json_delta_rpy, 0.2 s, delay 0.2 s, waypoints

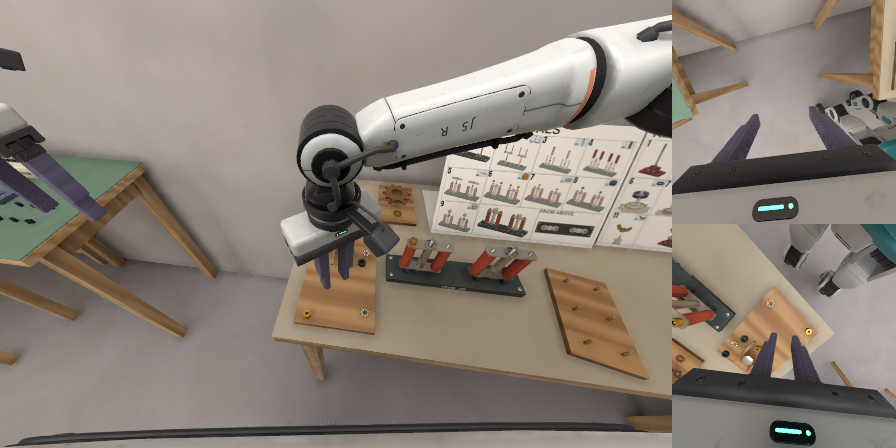R 352 -2 125, 0 -1 -100, -47 88 -1, 27. L 434 453 229, 0 0 -100, -22 -98 0, 92. Base. Head -1 48. Camera 149 -1 497, 67 -1 -75, -2 -100 0

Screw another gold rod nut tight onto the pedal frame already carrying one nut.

{"right": {"position": {"x": -25.3, "y": 53.1, "z": -44.5}, "rotation": {"roll": 0.2, "pitch": 0.1, "yaw": 42.8}}, "left": {"position": {"x": 0.0, "y": 0.0, "z": -0.1}, "rotation": {"roll": 0.1, "pitch": 0.1, "yaw": -0.4}}, "base": {"forward": -0.4, "left": 0.0, "turn_left": 0.0}}
